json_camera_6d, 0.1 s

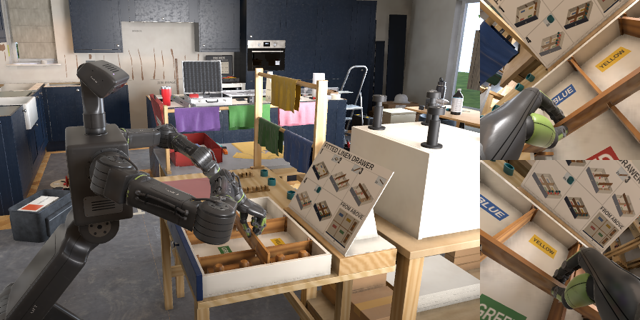R 41 241 1384, 0 96 28, 95 -8 30, 2, tips 14 36 124, 23 53 126, 8 53 125, -10 43 55, -22 42 50. L -39 174 1607, -1 96 28, -95 8 -30, 2, tips 13 -38 124, 19 -55 126, 7 -55 125, -10 -43 56, -22 -41 51. Base. Camera 717, 0 -96 -28
{"right": {"position": [0.041, 0.241, 1.384], "rotation": [-0.311, -0.267, 0.912, 0.951, -0.083, 0.299], "gripper": 0.002, "thumb": [0.014, 0.036, 0.124], "index": [0.023, 0.053, 0.126], "middle": [0.008, 0.053, 0.125], "ring": [-0.010, 0.043, 0.055], "little": [-0.022, 0.042, 0.050]}, "left": {"position": [-0.039, 0.174, 1.607], "rotation": [0.307, 0.271, -0.912, -0.952, 0.079, -0.297], "gripper": 0.002, "thumb": [0.013, -0.038, 0.124], "index": [0.019, -0.055, 0.126], "middle": [0.007, -0.055, 0.125], "ring": [-0.010, -0.043, 0.056], "little": [-0.022, -0.041, 0.051]}, "base": [0.000, 0.000, 0.000]}

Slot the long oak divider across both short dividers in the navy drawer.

{"right": {"position": [0.040, 0.242, 1.384], "rotation": [-0.313, -0.268, 0.911, 0.950, -0.084, 0.301], "gripper": 0.000, "thumb": [0.018, 0.069, 0.108], "index": [0.019, 0.032, 0.115], "middle": [0.006, 0.042, 0.119], "ring": [-0.010, 0.043, 0.055], "little": [-0.022, 0.042, 0.050]}, "left": {"position": [-0.039, 0.176, 1.607], "rotation": [0.308, 0.271, -0.912, -0.951, 0.079, -0.298], "gripper": 0.000, "thumb": [0.019, -0.071, 0.107], "index": [0.020, -0.036, 0.117], "middle": [0.005, -0.040, 0.117], "ring": [-0.010, -0.043, 0.056], "little": [-0.021, -0.041, 0.052]}, "base": [0.000, 0.000, 0.000]}
